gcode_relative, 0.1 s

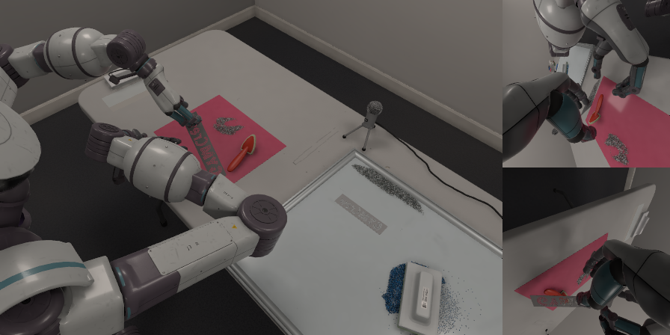R 587 143 118, 85 -38 -37, 12 82 -56, 50, tips 22 23 153, 30 93 155, 6 93 155. L 668 183 187, 57 -6 -82, 23 97 10, 56, tips 21 -20 153, 30 -96 155, 6 -96 154. Camera 250 -605 967, 41 48 -77, 75 -67 -2

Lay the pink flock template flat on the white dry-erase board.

T1 G91 G1 X10.1 Y-9.6 Z0.1 A-1.4 B0.4 C0.0 S42.1
T1 M100 (thumb) 1.0 1.0 -1.0
T1 M100 (middle) 0.0 1.6 -1.0
T2 G91 G1 X0.0 Y0.0 Z0.0 A0.0 B0.0 C0.0 S55.7
